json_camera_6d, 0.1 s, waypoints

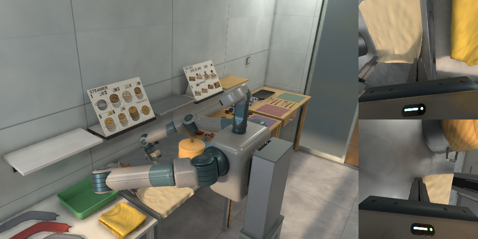R -112 363 1893, 45 88 19, 63 -16 -76, 2. L -277 442 1718, 29 66 69, -57 70 -43, 2. Base. Camera 1126, 1 -92 -40
{"right": {"position": [-0.112, 0.363, 1.893], "rotation": [0.633, -0.455, 0.627, 0.634, -0.161, -0.757], "gripper": 0.002}, "left": {"position": [-0.277, 0.442, 1.718], "rotation": [0.768, 0.269, -0.581, -0.571, 0.697, -0.433], "gripper": 0.002}, "base": [0.000, 0.000, 0.000]}

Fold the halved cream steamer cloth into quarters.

{"right": {"position": [-0.111, 0.363, 1.893], "rotation": [0.633, -0.455, 0.627, 0.633, -0.162, -0.757], "gripper": 0.000}, "left": {"position": [-0.276, 0.442, 1.717], "rotation": [0.768, 0.269, -0.581, -0.571, 0.698, -0.432], "gripper": 0.000}, "base": [0.001, -0.001, 0.000]}
